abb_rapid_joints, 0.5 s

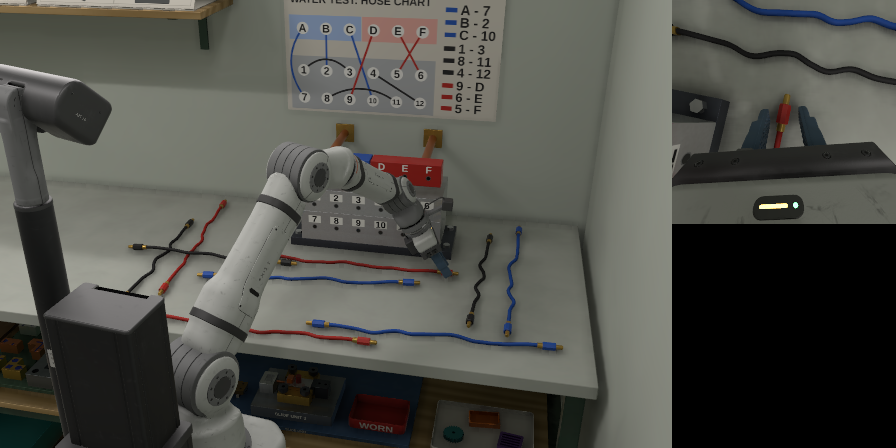R joints 18 40 82 -37 42 74, 695 -299 873, 20 -49 -85, -93 -38 0, 36. Torso joints 377. Base. Camera -847 -581 1739, 85 30 -44, 33 -94 -1
MoveAbsJ [17.8,40.2,81.9,-36.8,42.5,74.2], vmax, fine, tool0;
g_MoveTo 36.4;
Set_torso [376.6];
Set_base [0.0,0.0,0.0];

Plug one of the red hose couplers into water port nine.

MoveAbsJ [17.8,41.0,82.2,-37.5,41.6,75.1], vmax, fine, tool0;
Set_base [0.2,0.0,0.0];
